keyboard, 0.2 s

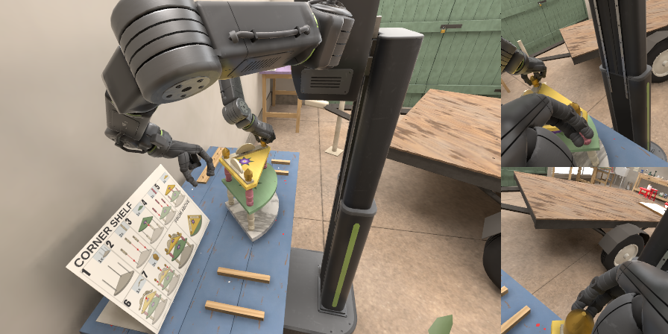R 34 447 862, -1 90 43, 100 0 3, 20, tips 12 23 104, 20 54 105, 5 56 105, -8 34 51, -18 33 46. L -136 357 498, 34 91 -25, -59 1 -80, 40, tips 13 -13 104, 20 -65 106, 6 -66 105, -8 -34 56, -18 -33 50. Base. Camera 729, -2 55 83, 100 4 0

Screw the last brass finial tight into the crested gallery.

R> e2 x15 thumb 1 7 -4 index 0 -3 -1 middle 0 -4 -2 ring 0 0 -1 little -1 1 -1
